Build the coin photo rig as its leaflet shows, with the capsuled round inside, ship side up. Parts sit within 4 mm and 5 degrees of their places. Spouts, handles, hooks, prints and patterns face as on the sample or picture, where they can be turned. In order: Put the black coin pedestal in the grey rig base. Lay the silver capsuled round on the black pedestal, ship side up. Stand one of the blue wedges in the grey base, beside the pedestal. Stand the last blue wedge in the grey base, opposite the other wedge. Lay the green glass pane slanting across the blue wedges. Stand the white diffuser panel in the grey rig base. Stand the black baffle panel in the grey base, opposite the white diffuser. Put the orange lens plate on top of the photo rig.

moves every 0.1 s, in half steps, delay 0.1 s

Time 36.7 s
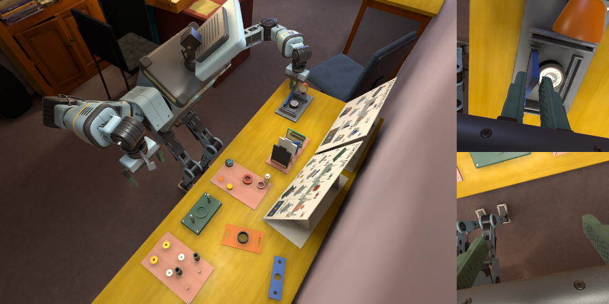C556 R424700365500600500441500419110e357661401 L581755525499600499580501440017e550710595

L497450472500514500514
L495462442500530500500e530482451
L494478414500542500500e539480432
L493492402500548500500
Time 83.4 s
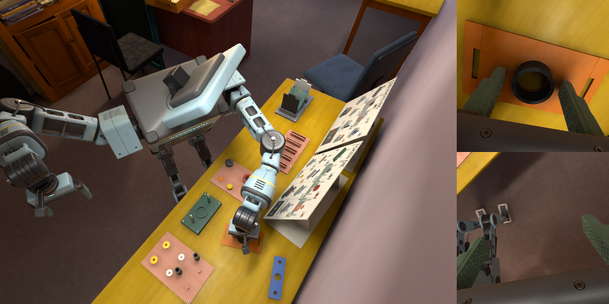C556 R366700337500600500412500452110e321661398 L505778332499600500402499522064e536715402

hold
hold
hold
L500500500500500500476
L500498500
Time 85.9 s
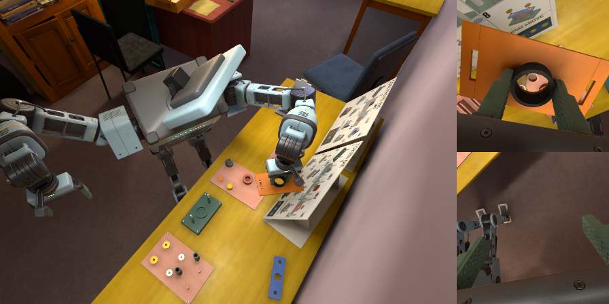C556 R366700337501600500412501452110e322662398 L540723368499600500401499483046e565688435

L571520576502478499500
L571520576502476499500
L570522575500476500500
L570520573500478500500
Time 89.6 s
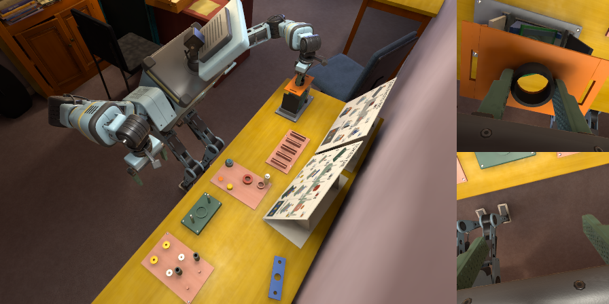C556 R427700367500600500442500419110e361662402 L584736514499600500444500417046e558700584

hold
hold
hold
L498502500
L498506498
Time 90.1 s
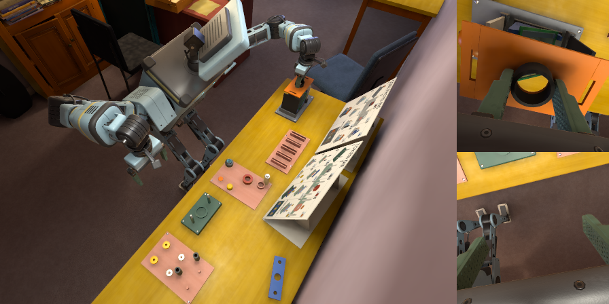C556 R427700367500600500442500419110e361662402 L584738513499600500444499417046e559701584

L498508498
L498508498
L500510500
L502510500
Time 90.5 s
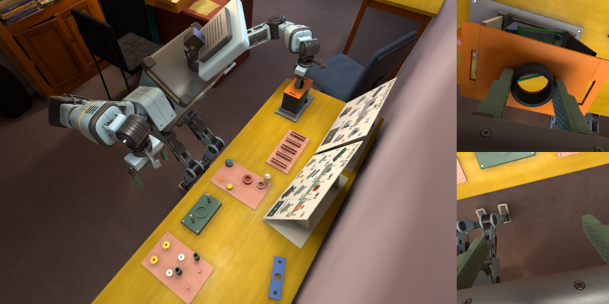C556 R427700367500600500442500419110e361662402 L584740513499600500444499417046e559701584

L502510502
L500510502
L500510502
L502508502
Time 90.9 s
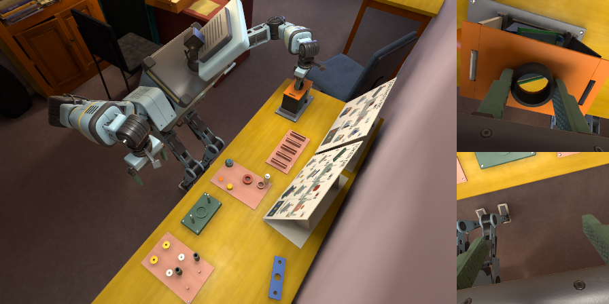C556 R427700367500600500442500419110e361662402 L584742513499600500444499417046e558702584

L502506502
L500504500
L498504500
L500504500
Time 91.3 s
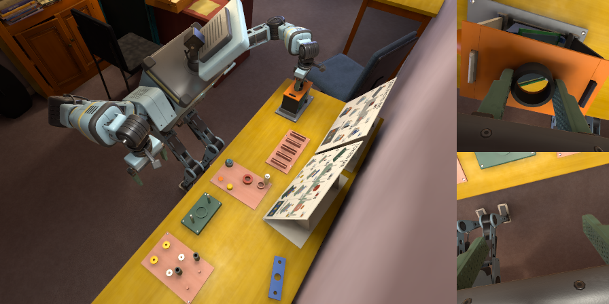C556 R427700367500600500442500419110e361662402 L584744513499600500444499417046e558703585

L500504500
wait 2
L500502500500500500519
L500498500
L500488500
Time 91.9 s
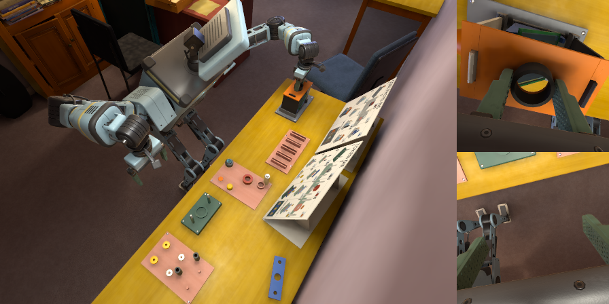C556 R427700367500600500442500419110e361662402 L584744513499600500444499417054e558703585

L498474500
L498460502
L497450510
L486452537
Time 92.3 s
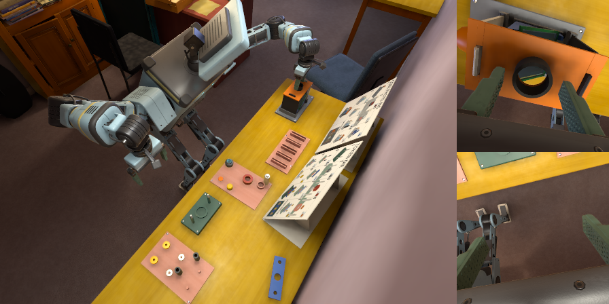C556 R427700367500600500442500419110e361662402 L584739514499600500444499417065e558702584

L474460567e471494550
L467472584
L463486590
L465494584
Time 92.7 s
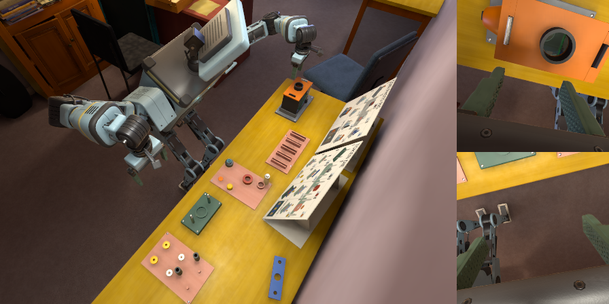C556 R427700367500600500442500419110e361662402 L579730526499600500444499417065e553701594

L472498571
L479498551
L486498531
L495500514
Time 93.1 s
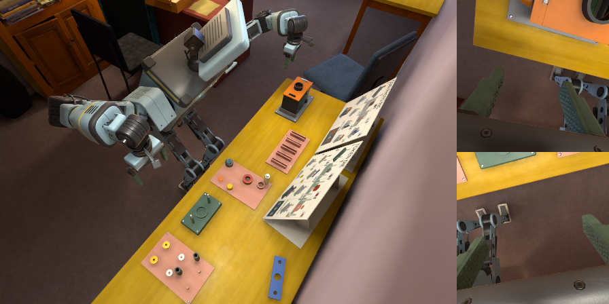C556 R427700367500600500442500419110e361662402 L573729542499600500444499417065e544706606

hold
hold
L500500500
hold
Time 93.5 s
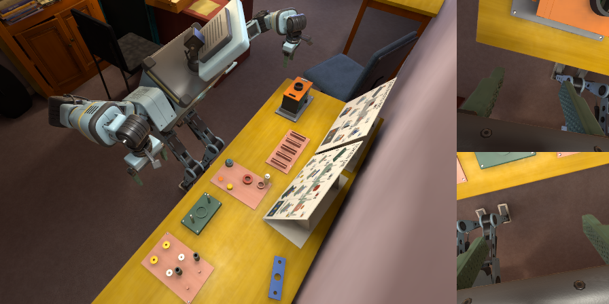C556 R427700367500600500442500419110e361662402 L572729544499600500444499417065e543706607

hold
hold
hold
hold
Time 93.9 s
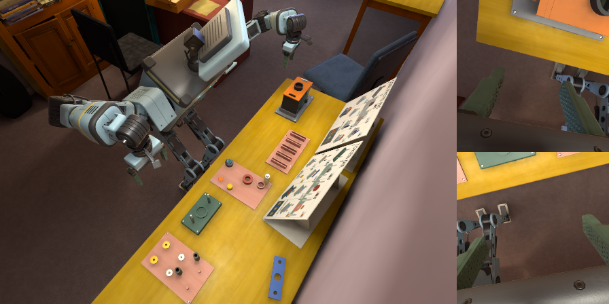C556 R427700367500600500442500419110e361662402 L572729544499600500444500417065e543706607

hold
hold
hold
hold
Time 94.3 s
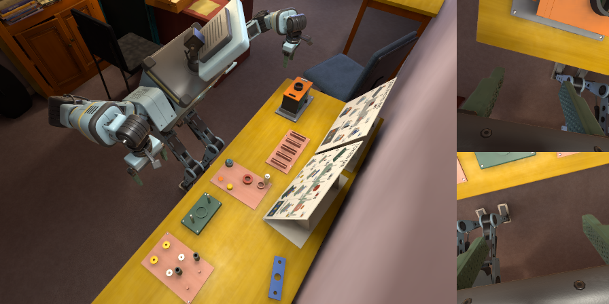C556 R427700367500600500442500419110e361662402 L572729544499600500444500417065e543706607

done
